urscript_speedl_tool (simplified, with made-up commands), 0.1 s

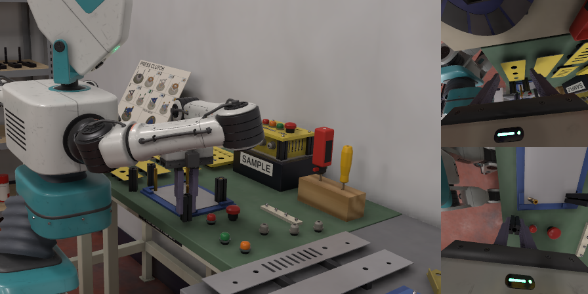R -71 552 1356, 0 100 -1, 90 0 44, 24. L -332 541 1757, 42 71 -57, 80 0 59, 85. Base. Camera 598, 1 27 96, 100 -3 0

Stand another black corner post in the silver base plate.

right: speedl(in_tool([0.061, 0.030, -0.158, -0.01, -0.19, -0.15]), a=5)
right: rq_move(255)
left: speedl(in_tool([0.000, 0.000, 0.000, 0.00, 0.00, 0.00]), a=5)
left: rq_move(86)
set_base([0.000, 0.000, 0.00])
